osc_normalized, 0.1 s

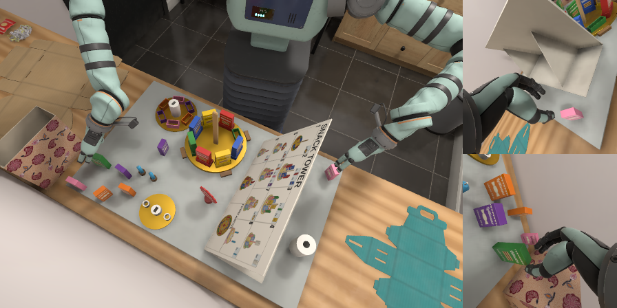R 577 -462 117, -6 -50 -86, 99 -12 0, 35, tips 13 15 105, 20 63 105, 6 63 105. L 461 289 151, -1 0 -100, -71 71 0, 36, tips 13 -15 105, 21 -63 106, 5 -64 106. Base. Camera 831 -9 825, -43 -5 -90, -20 98 4

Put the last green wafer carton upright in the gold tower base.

[0.004, 0.003, -0.055, 0.000, 0.000, 0.000, 0.38, 0.000, 0.000, 0.000, 0.000, 0.000, 0.000, 0.000, 0.000, 0.000, 0.000, 0.000, 0.000, 0.000, 0.000, 0.000, 0.10, 0.000, 0.000, 0.000, 0.000, 0.000, 0.000, 0.000, 0.000, 0.000, 0.000, 0.000, 0.000]
